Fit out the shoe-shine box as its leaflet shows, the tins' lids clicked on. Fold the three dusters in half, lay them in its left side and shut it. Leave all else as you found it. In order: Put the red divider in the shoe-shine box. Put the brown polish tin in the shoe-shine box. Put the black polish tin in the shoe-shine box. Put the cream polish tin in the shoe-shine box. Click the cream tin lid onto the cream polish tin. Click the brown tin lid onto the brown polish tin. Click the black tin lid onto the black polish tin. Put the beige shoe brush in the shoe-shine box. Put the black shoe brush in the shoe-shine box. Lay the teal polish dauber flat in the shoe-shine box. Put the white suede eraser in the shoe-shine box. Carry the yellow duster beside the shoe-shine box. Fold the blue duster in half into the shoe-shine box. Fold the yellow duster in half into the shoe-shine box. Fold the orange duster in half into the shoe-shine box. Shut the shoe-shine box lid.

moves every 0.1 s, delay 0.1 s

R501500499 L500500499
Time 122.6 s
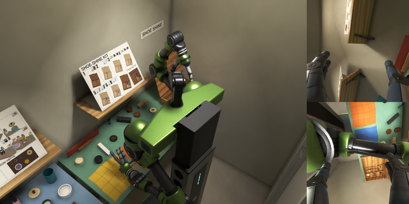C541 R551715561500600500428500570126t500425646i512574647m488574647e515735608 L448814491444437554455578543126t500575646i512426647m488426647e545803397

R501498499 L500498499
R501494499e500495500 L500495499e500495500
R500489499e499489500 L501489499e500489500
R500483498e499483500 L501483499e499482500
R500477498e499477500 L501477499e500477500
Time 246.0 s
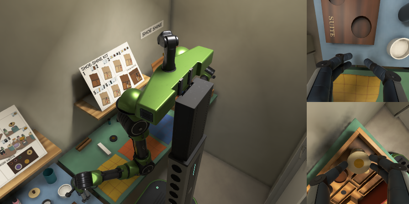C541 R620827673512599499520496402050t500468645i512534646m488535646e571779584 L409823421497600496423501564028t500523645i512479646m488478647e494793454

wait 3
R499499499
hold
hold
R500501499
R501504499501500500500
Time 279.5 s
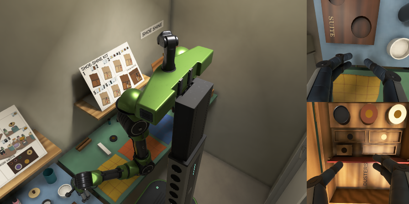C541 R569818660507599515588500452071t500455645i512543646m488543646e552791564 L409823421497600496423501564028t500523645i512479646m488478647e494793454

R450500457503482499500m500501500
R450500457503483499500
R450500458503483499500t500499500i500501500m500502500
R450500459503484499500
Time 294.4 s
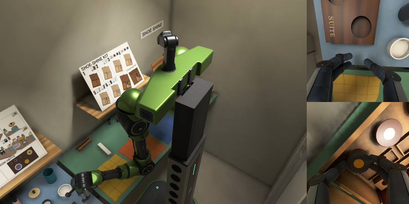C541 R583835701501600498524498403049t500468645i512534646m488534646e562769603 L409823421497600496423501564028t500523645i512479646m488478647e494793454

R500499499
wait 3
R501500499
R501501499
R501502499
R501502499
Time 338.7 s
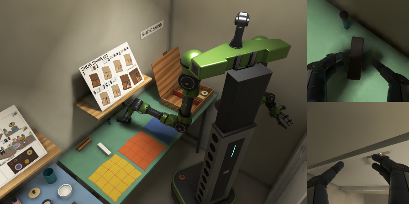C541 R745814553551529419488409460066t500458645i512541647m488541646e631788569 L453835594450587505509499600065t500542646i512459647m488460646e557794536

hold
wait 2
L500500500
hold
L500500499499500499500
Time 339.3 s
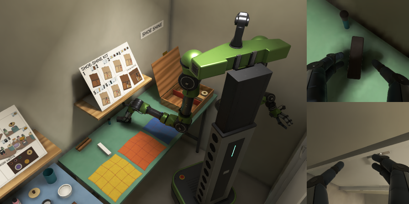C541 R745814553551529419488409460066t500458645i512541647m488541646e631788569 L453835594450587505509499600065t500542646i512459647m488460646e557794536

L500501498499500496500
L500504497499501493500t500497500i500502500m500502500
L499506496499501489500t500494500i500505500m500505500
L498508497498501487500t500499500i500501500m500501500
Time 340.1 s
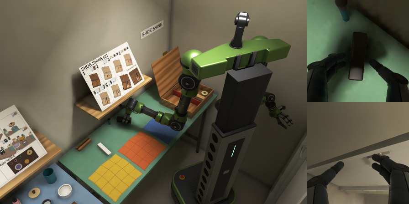C541 R745814553551529419488409460066t500458645i512541647m488541646e631788569 L453839593470595503510500599055t500536645i512464647m488464646e546792540

Lt500501500
hold
Li500499500
hold
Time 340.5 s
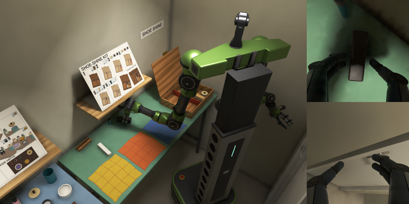C541 R745814553551529419488409460066t500458645i512541647m488541646e631788569 L453840592474597502510500599056t500537645i512464647m488464647e545792541

hold
Lt500495500i500505500m500505500
hold
Lt500495500i500505500m500505500
Lt500495500i500505500m500506500
Lt500495500i500505500m500506499
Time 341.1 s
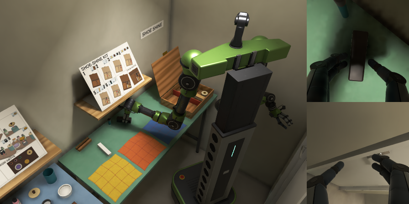C541 R745814553551529419488409460066t500458645i512541647m488541646e631788569 L453840593474597502510500599046t500532645i512469647m488469647e545792541

Lt500495500i500505500m500506499
Lt500495500i500505500m500506500
Lt500495500i500505500
Lt500495500i500505500m500499500
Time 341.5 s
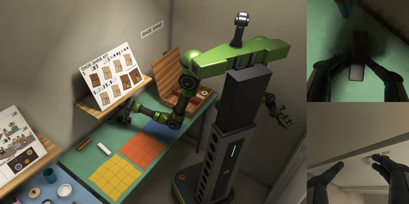C541 R745814553551529419488409460066t500458645i512541647m488541646e631788569 L453840592474597502510500599034t500526646i512475647m488475647e545792541

Lt500498499i500502499m500502499
Lt500492497i500506498m500507498
Lt500487496i500510497m500512497
Lt500485495i500512497m500513497
hold
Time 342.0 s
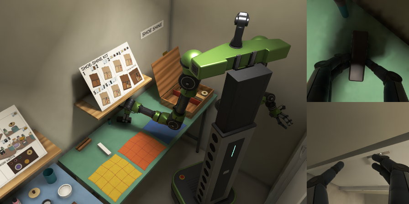C541 R745814553551529419488409460066t500458645i512541647m488541646e631788569 L453840593474597502510500599031t500524645i512476646m488476646e545792541

hold
L501495500501500504500
L504490500501500508500
L516485500502501513500
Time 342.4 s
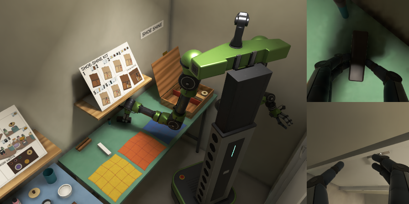C541 R745814553551529419488409460066t500458645i512541647m488541646e631788569 L453839593471596503510500599031t500524645i512476646m488476647e547792540

L530483500502502516500
L544481500502503513500
L553481500501503507500
L558482503501503502500
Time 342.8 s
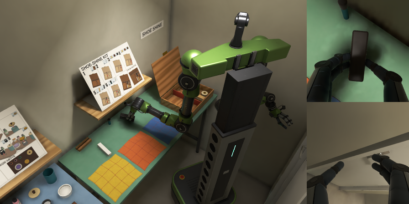C541 R745814553551529419488409460066t500458645i512541647m488541646e631788569 L465833593457590505513500599031t500524645i512476647m488476647e562794533

L560484505500503499500
L559485510500504498500
L558484513500504498500
L556482517500505497500
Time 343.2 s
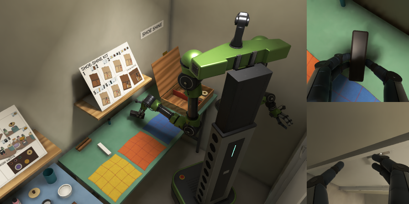C541 R745814553551529419488409460066t500458645i512541647m488541646e631788569 L485827596458591507517500599031t500524645i512476647m488476647e573792525

L555481520499506496500
L553480523499507495500
L553481525498508494500
L552482528498508493500
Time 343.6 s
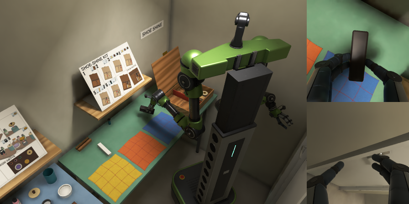C541 R745814552551529419488409460066t500458645i512541647m488541646e631788569 L503821604463592509524500597031t500524645i512476647m488476647e574791519

L551484530498509493500
L551487532499509494500
L550490533499509494500
L550493535499509495500
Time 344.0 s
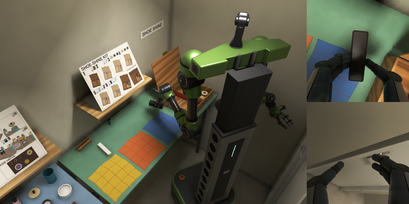C541 R745814553551529419488409460066t500458645i512541647m488541646e631788569 L521816615470595510534500594031t500524645i512476647m488476647e568792520

L549496537499509496500
L549497538500509497500
L549498539500510498500
L548498539500510498500
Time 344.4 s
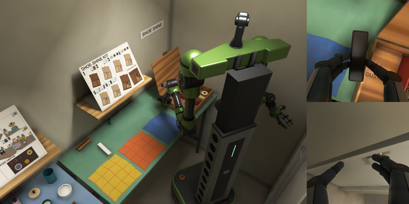C541 R745814553551529419488409460066t500458645i512541647m488541646e631788569 L537815628474596512543500590031t500524645i512476647m488476647e562793527

L547498540500509498500
L546498540500508498500
L546498542500507498500
L543500543500507499500
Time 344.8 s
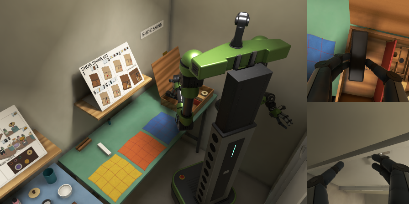C541 R745814553551529419488409460066t500458645i512541647m488541646e631788569 L553815642477596514552500585031t500524645i512476647m488476647e560793539

L541501546500506499500
L537504548500505499500
L534506550500504499500
L532509550500503500500
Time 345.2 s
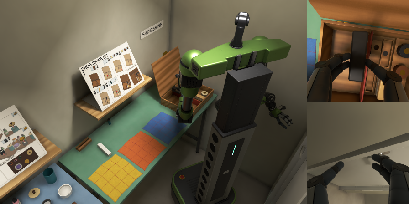C541 R745814553551529419488409460066t500458645i512541647m488541646e631788569 L566816659479597514557501582031t500524645i512476647m488476647e562791555

L531511550501503500500
L529516545
L525520539
L519521529t500487496i500512496m500513496
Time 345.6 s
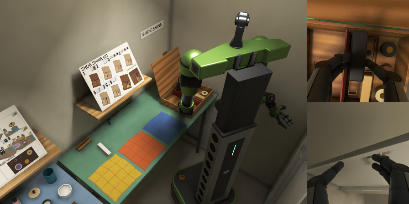C541 R745814553551529419488409460066t500458645i512541647m488541646e631788569 L576822675479597515559501581031t500524645i512476647m488476647e565787569

L513518520
L507511510
hold
L500501500
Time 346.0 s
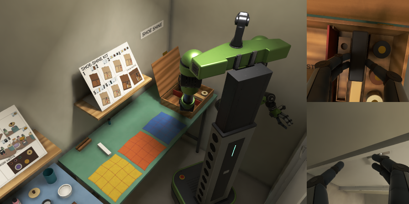C541 R745814553551529419488409460066t500458645i512541647m488541646e631788569 L579826680479597515559501581031t500524645i512476646m488476646e567785573

hold
hold
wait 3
L499498498
hold
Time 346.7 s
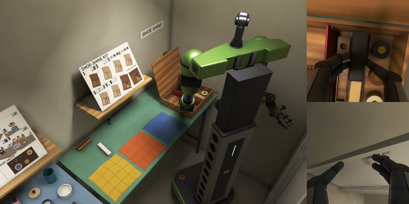C541 R745814553551529419488409460066t500458645i512541647m488541646e631788569 L579827681479597515559500580031t500524645i512476646m488476646e567785573

hold
hold
L500501499
L500503500499500499500
L501506500
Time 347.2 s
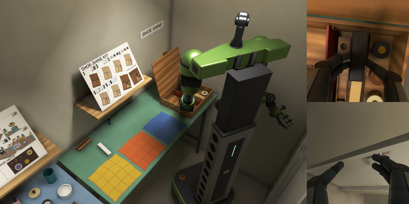C541 R745814553551529419488409460066t500458645i512541647m488541646e631788569 L579827680479597515559500580031t500524645i512476646m488476646e567785573

L501507501
L502509500
L501509500
L501510500
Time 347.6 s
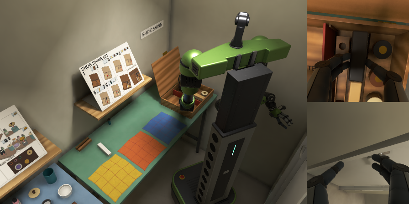C541 R745814553551529419488409460066t500458645i512541647m488541646e631788569 L580830681480597514559500580031t500524645i512476646m488476646e567785574

L500509500500500500500
L500508499
L500505499
hold
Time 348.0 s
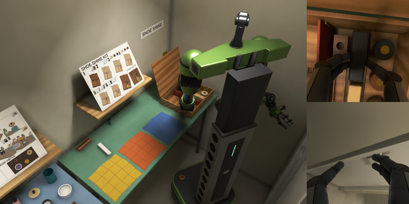C541 R745814553551529419488409460066t500458645i512541647m488541646e631788569 L580833681480597514559501580031t500524645i512476646m488476646e567785574

hold
hold
L501500499
L501501499
L501502499
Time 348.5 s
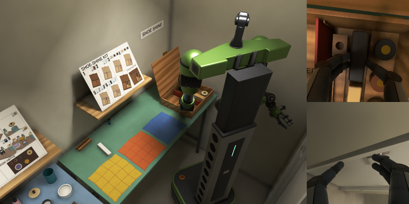C541 R745814553551529419488409460066t500458645i512541647m488541646e631788569 L580834681480597514559501580031t500524645i512476646m488476646e567785574

L500503499
L500503499
L500504499
L500503499
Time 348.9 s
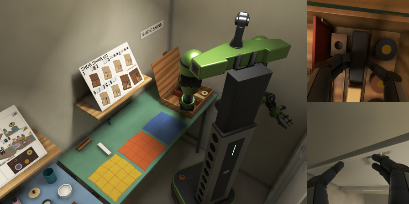C541 R745814553551529419488409460066t500458645i512541647m488541646e631788569 L580835681480597514559501580031t500524645i512476646m488476646e567785574

L500502499
hold
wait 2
L499501499
L499502499
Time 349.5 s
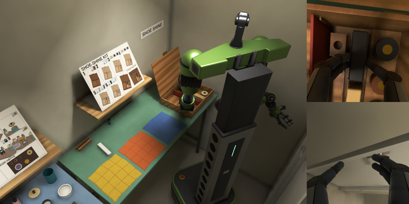C541 R745814553551529419488409460066t500458645i512541647m488541646e631788569 L580836681480597514559501580031t500524645i512476646m488476646e567785574

L499504499
L500503499
L500503499
hold
